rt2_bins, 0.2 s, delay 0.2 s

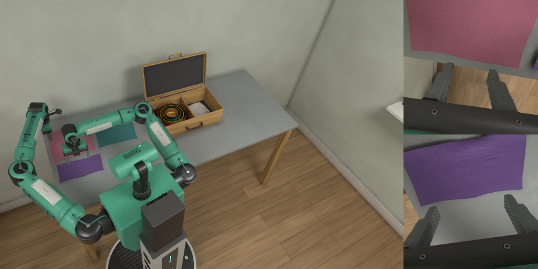R 518 129 921, 0 0 -100, -20 -98 0, 90. L 761 197 913, 0 0 -100, -99 13 0, 47. Base. Camera -577 311 2293, 48 -46 -75, -60 -79 11

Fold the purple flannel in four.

0 138 127 110 128 128 122 59 128 128 128 128 128 128 147 128 128 128
